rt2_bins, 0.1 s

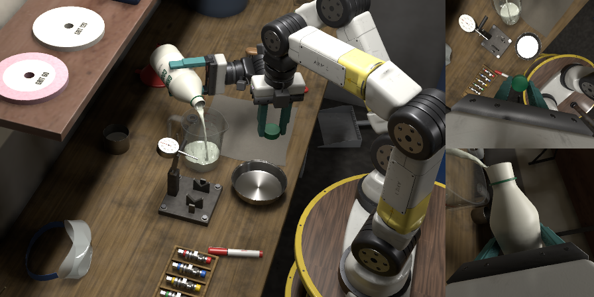R 717 -231 188, 87 50 1, -2 2 100, 84. L 390 30 329, 0 0 -100, -89 -46 0, 39. Camera 205 1286 1461, 17 -70 -69, -96 -28 6

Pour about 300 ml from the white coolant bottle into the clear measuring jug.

0 128 127 128 128 127 128 74 128 128 128 128 128 128 184
